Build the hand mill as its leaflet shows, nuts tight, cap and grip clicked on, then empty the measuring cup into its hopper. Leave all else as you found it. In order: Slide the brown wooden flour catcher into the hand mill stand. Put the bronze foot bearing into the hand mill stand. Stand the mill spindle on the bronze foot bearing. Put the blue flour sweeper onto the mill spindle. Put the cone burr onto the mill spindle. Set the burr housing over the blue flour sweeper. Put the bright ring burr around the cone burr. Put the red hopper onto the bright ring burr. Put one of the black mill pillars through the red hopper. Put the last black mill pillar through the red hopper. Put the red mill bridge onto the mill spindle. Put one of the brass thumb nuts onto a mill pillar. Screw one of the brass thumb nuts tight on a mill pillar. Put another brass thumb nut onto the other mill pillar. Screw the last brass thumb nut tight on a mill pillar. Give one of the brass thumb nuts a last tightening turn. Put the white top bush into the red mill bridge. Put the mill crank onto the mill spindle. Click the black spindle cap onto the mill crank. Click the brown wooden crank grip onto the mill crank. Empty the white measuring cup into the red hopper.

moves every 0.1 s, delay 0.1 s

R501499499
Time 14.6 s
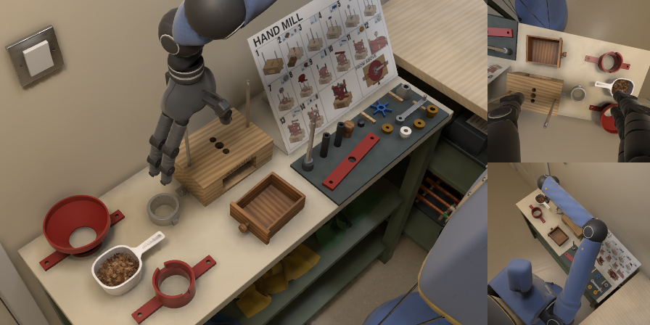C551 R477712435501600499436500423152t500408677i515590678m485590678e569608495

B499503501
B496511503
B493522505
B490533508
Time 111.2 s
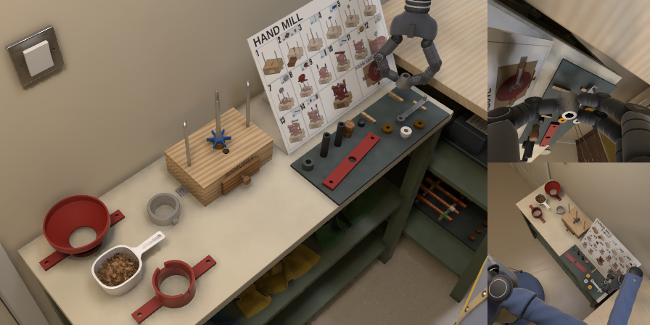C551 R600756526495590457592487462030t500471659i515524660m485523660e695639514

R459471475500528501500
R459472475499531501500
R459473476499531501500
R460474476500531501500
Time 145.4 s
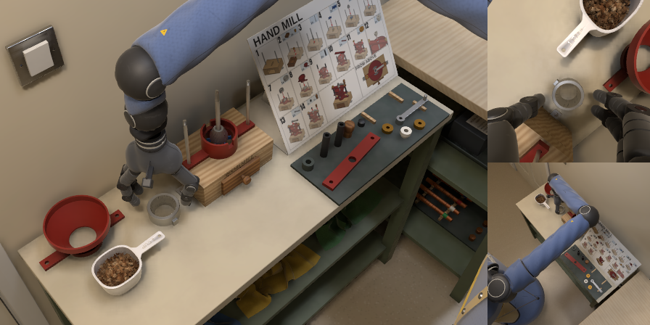C551 R456756435500600499401500511085t500446677i515553678m485553678e542625486

hold
hold
R501505500
R502511501501499500500
R502514500
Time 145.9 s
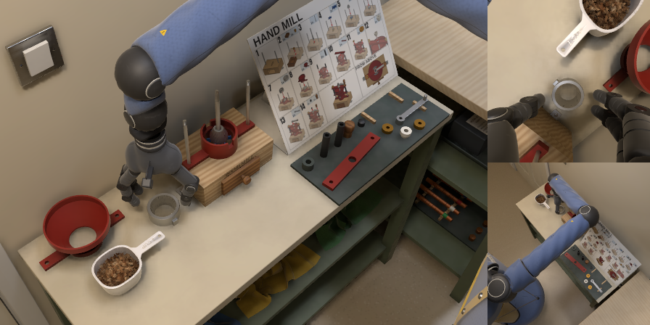C551 R456757435500600499401500511085t500446677i515553678m485553678e542626486

R501514499e497509498
R500513499e497508498
R500510499
R500505499
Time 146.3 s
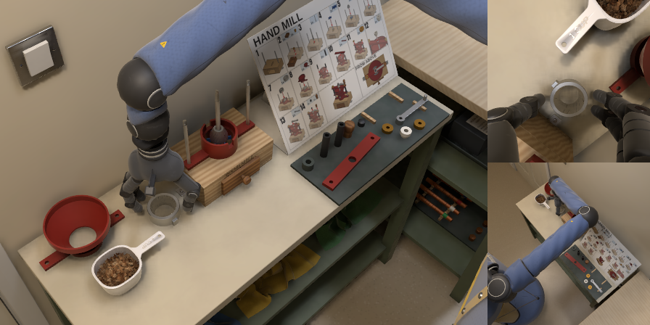C551 R457764436500600500401500510085t500446677i515553678m485553678e541629486

R501501499
hold
hold
Rt500512500i500490500m500490500
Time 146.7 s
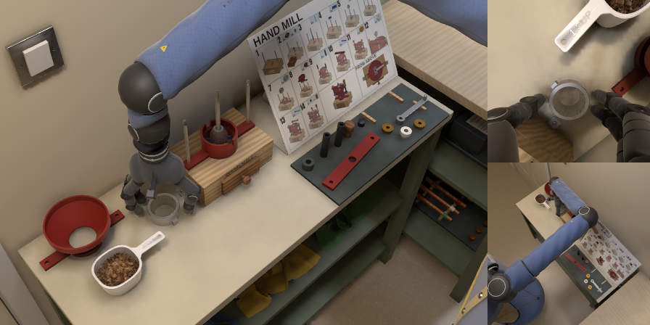C551 R457766436500600500401500510085t500446677i515553678m485553678e540630486

Rt500521500i500484500m500484500
Rt500520500i500484500m500484500
Rt500516499i500485499m500486499
Rt500521497i500483498m500484498
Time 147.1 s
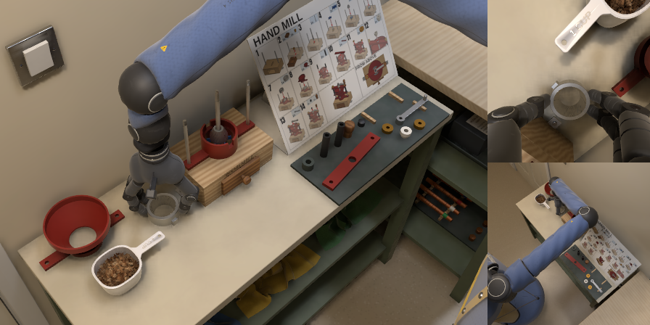C551 R457766436500600500401500510064t500457678i515544679m485543679e540630486

Rt500524495i500484498m500484498
Rt500527493
Rt500527493
Rt500527493
Rt500528493
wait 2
R500488499
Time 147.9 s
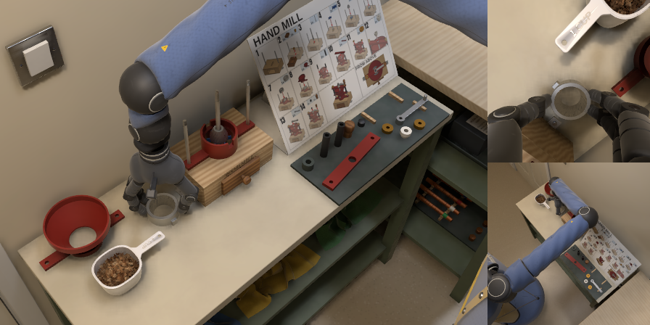C551 R457766436500600500401499510062t500459678i515544680m485544680e541630486

R501476500
R508462503e510476507
R517452508
R524447509
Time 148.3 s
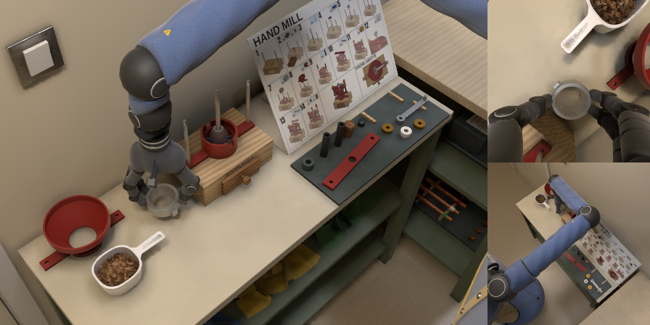C551 R459755437499600500401499510062t500461678i515546680m485545680e543625487

R529448507
R532450505e527471516
R533451503500501499500e528470515
R533450502e529472514
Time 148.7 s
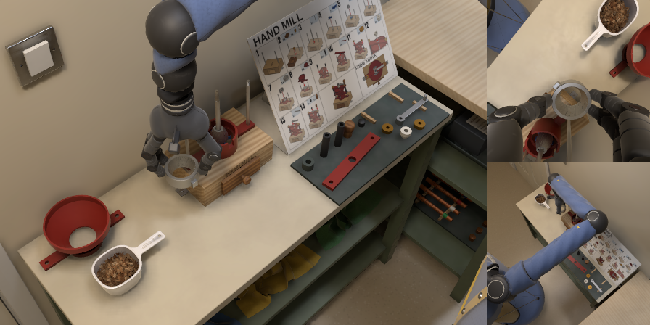C551 R472734440499600500401499510062t500461678i515546680m485545680e555612495

R534451503e531473513
R534452505e533474513
R534452508500501499500e535475513
R530453516e537477513
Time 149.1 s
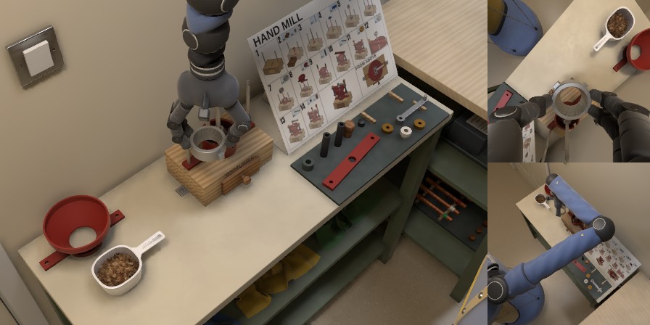C551 R486714442499600500401499511062t500461678i515546680m485545680e570599502

R524458526500501498500e537478511
R508471539e529470502
R494486547500501499500e518466494
R484502546e505483495
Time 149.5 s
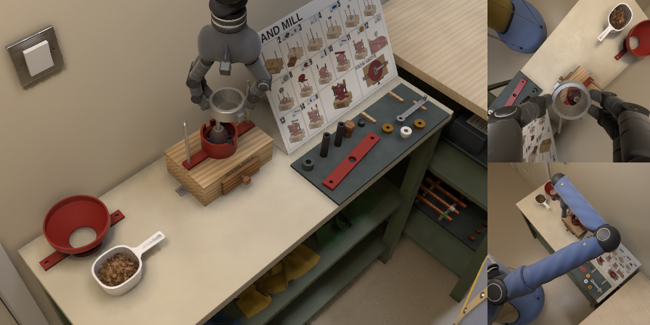C551 R493700456500600500401500513062t500461678i515546680m485545680e585587505

R482517539e496506501
R488536523e490522505
R497549507e488529506
R501551498e488531506
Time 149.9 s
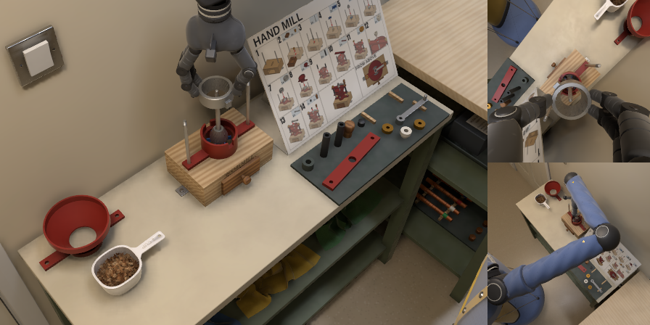C551 R487712470501600499401501513062t500461678i515546680m485545680e584586505

R502545497e490530506
R501533497e494530507
R501522498
R500509499
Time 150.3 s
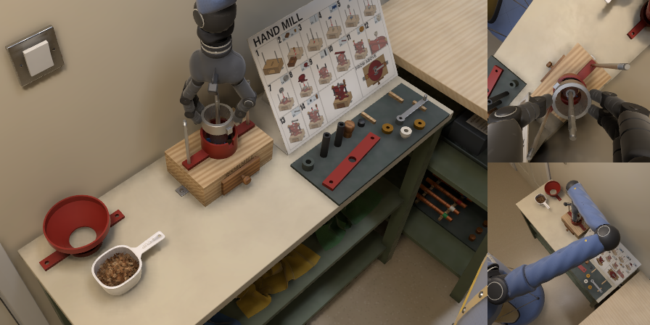C551 R487730470500600500401500513062t500461678i515546680m485545680e580599507

hold
R500497498
hold
hold
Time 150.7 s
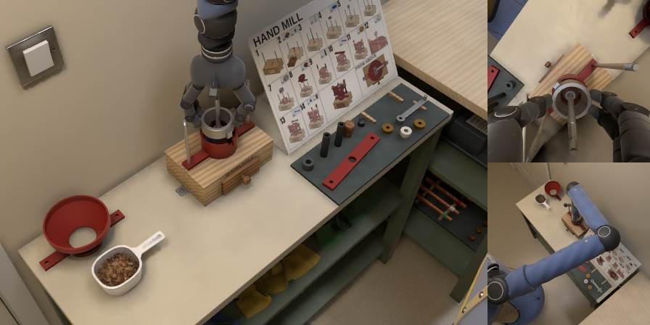C551 R487732470500600500401500513062t500461678i515546680m485545680e580601508

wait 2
R502500499500500501500
R503504500501499502500
R503506500
R501504499
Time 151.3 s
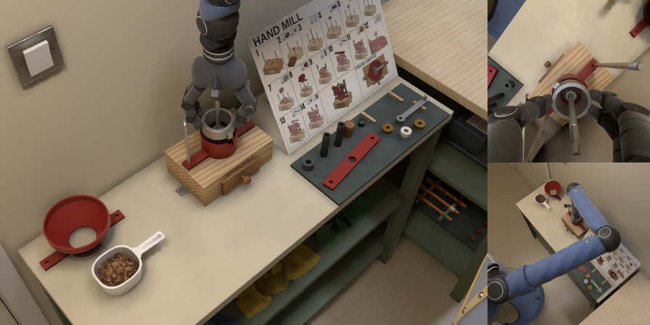C551 R488733470499600501401498513062t500461678i515546680m485545680e581602508

R500501498
hold
hold
R501497499
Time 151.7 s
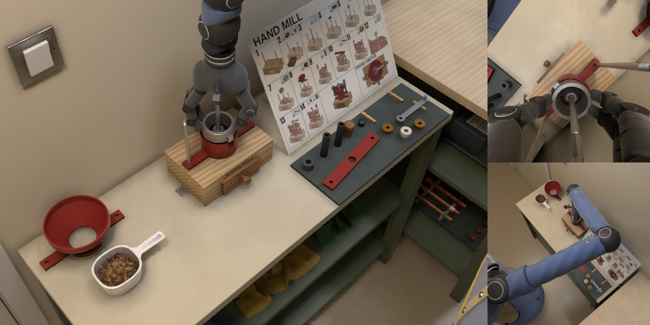C551 R488735470498600501401498512062t500461678i515546680m485545680e580603509

hold
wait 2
R500498498
R500499498
R500499499
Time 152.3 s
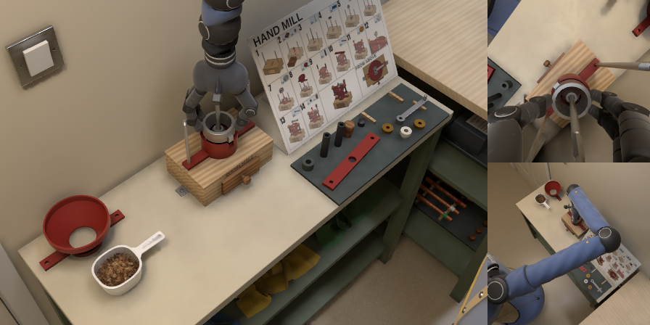C551 R488735470498600501401498512062t500461678i515546680m485545680e580604509

R501499499
hold
R500498498
R500498499
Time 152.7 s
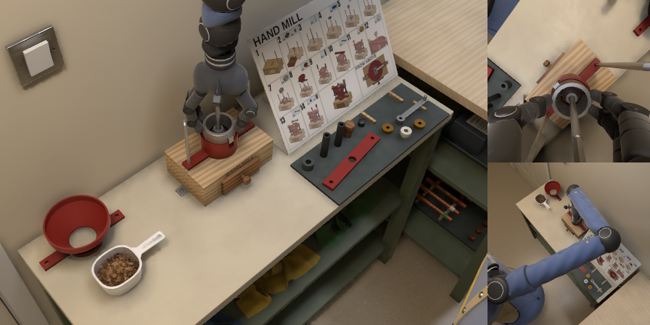C551 R488736470498600501401498512062t500461678i515546680m485545680e580604509

R500499499
R501499499
R501500498
R500501498
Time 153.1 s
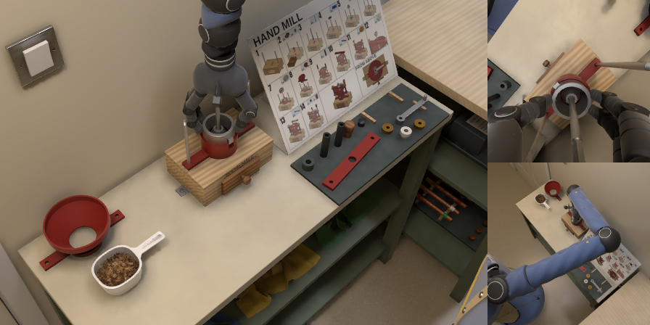C551 R488737471498600501401498512062t500461678i515546680m485545680e580605509

R500501498
R500500499
hold
R500499499
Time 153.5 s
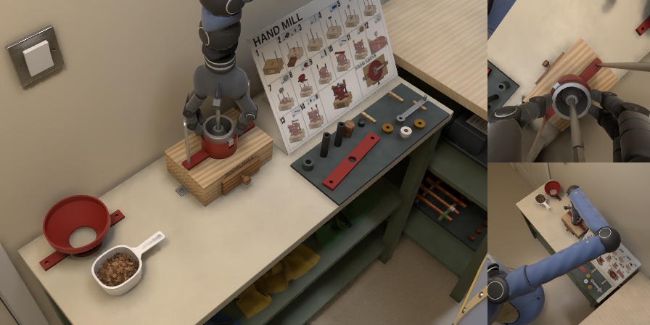C551 R488739470498600501401498512062t500461678i515546680m485545680e580606509

hold
R501499498
hold
R500499498
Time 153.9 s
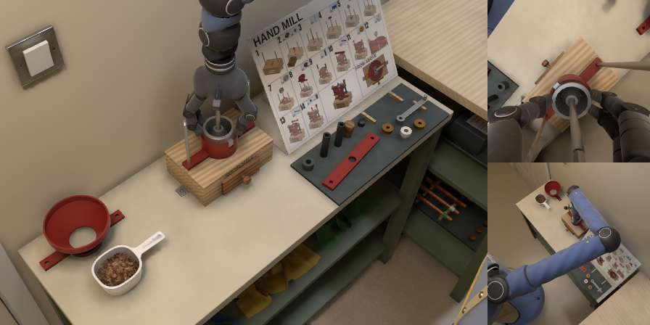C551 R488739470498600501401498512062t500461678i515546680m485545680e580606509

R500500499
R500497499
hold
hold
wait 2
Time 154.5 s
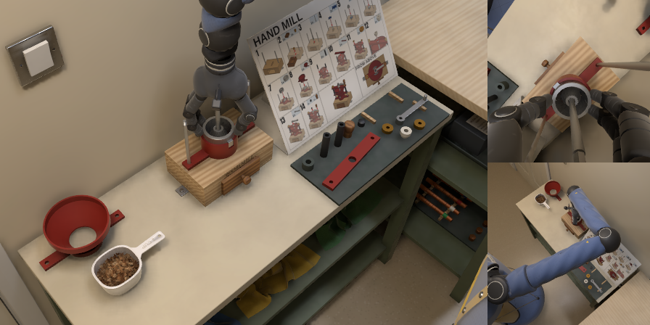C551 R488739470498600501401498512062t500461678i515546680m485545680e580606509

hold
R501499498t500507499i500483498m500483498
Rt500503499i500492499m500493499
Rt500501500i500501500m500501500
Rt500501500i500503500m500503500
Rt500499500i500504500m500504500
Rt500497500i500504500m500504500
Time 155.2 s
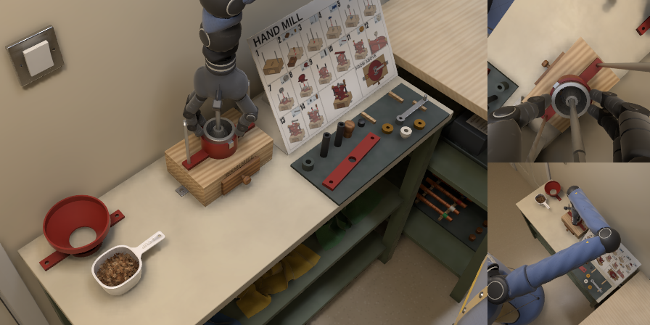C551 R488739470498600501401498512066t500458678i515547680m485546680e580606509

R500499499t500491499i500507499m500507499
Rt500489499
Rt500491499i500503499m500504499
Rt500495499i500501499
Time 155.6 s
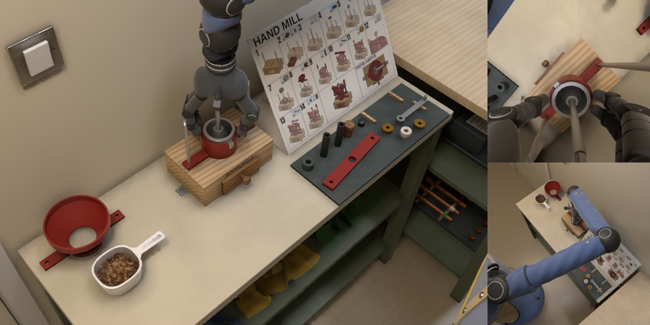C551 R488739470498600501401498512080t500450677i515553679m485553679e580606509

Rt500497500m500501499
Rt500498500
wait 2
R500486499t500494500i500506500m500506500
R500473499t500485500i500514500m500514500
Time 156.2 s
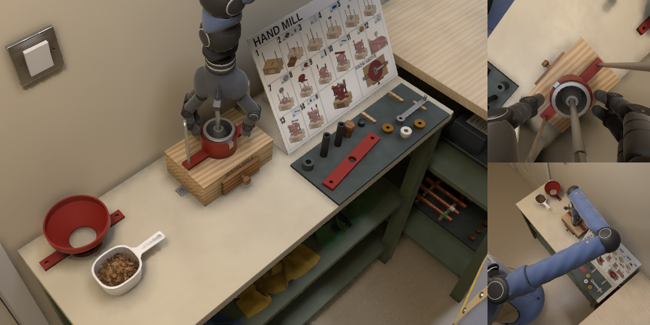C551 R488739470498600501401498512087t500445677i515554678m485554678e580606509

R501457498t500478500i500522500m500521500e510478499
R501448498t500474499i500526499m500525499e511472497
R499441498t500485500m500518499e510470495
R495443495500497499500t500491500e504472492
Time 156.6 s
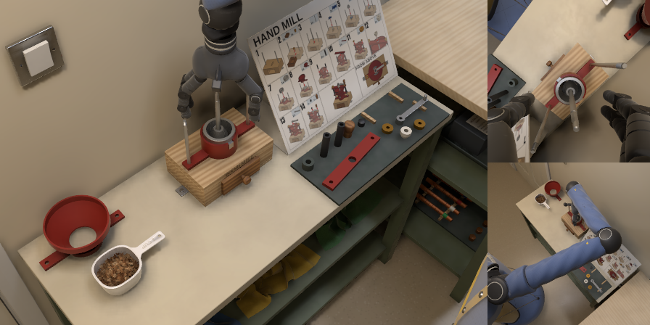C551 R488723470497600501401497512131t500422677i515576679m485576679e584597508

R483459488502487499500t500495500i500503500e486476485
R470477480503477499500e469482478
R466487476504471499500t500500499m500501500e464486475
R469490477504469500500t500501500e469488477
